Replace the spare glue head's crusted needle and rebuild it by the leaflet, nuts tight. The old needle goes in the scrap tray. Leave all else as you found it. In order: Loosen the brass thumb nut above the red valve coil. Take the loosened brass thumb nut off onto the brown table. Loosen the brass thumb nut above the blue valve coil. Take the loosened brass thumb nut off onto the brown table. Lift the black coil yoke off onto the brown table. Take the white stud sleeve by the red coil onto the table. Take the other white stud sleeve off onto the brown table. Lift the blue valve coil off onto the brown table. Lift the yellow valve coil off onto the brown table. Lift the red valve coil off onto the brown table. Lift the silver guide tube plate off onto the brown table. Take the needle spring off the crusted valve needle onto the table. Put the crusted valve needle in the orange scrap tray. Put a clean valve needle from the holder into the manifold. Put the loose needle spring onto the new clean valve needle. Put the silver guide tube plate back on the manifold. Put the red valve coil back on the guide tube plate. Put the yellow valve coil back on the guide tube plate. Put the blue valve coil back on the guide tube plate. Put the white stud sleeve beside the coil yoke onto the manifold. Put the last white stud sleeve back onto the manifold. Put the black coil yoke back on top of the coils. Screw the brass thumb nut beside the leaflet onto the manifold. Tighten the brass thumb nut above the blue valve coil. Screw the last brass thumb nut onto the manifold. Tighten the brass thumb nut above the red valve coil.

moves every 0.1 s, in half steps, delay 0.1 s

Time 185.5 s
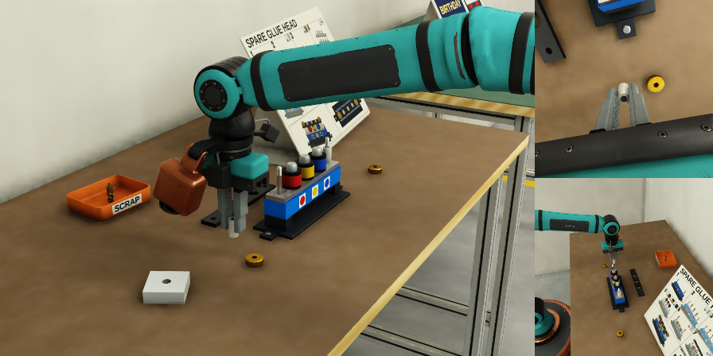C522 R487628518500600500585500447015

R540382540
R557404561
R575440577
R582472587
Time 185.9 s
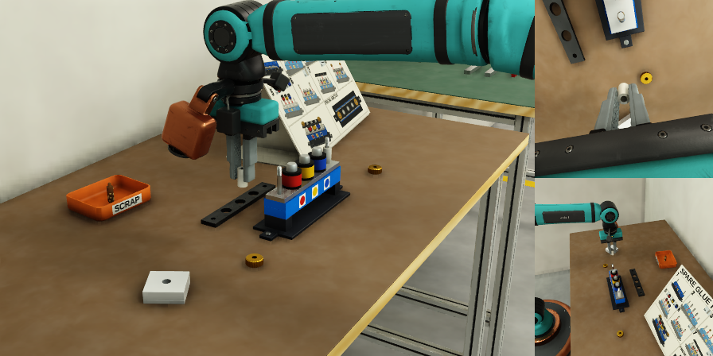C522 R493609525499600500585500447015

R575498577
R556510558
R533512533
hold
